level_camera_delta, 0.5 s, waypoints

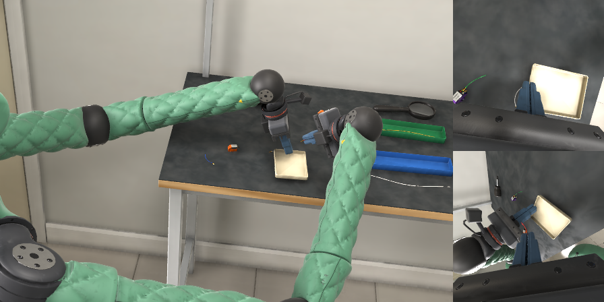R 286 1132 1530, -46 66 59, 40 75 -52, 1. L 251 1235 1619, 36 93 0, -1 0 -100, 0. Camera 2112, 4 61 79, 100 -7 0

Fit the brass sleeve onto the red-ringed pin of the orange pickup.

R500500500500501500499 L501509500500500500518
